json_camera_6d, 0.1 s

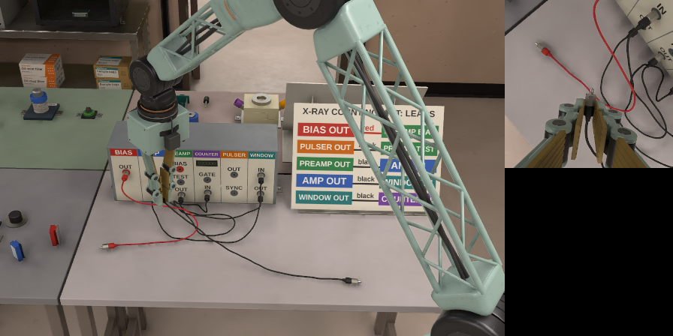R -225 65 1471, -6 80 60, 72 -38 58, 13. Camera 1087, 2 -81 -58
{"arm": {"position": [-0.225, 0.065, 1.471], "rotation": [-0.688, -0.470, 0.553, 0.724, -0.381, 0.575], "gripper": 0.013}}

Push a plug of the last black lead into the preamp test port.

{"arm": {"position": [-0.216, 0.035, 1.507], "rotation": [-0.447, -0.566, 0.693, 0.894, -0.247, 0.374], "gripper": 0.000}}
